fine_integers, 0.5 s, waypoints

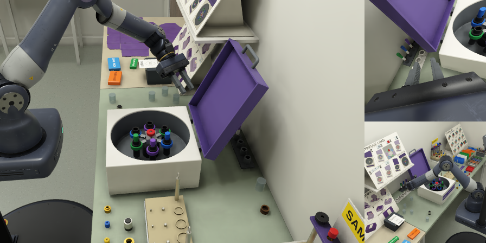R 613 130 160, 46 -67 -59, -84 -53 -6, 28. Base. Camera 400 -862 792, 16 78 -61, 99 -16 6
61341,12983,15952,21674,-12360,11483,2775,0,0,0

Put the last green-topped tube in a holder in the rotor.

75567,13531,11621,20562,-11609,11829,2775,-11,-18,1
